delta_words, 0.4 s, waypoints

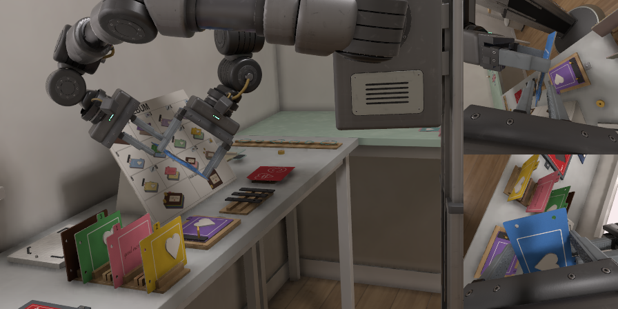R -121 305 1245, -60 78 -19, -74 -63 -23, 99. L -185 270 1268, 72 65 24, -62 76 -20, 24. Base. Camera 499, -2 24 97, 100 8 0

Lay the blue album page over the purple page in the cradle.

R down 57 away 31 tipnear 2 cw 19 tipright 18 close 4 L left 44 down 12 near 37 tipaway 1 cw 16 tipleft 18 B500500500
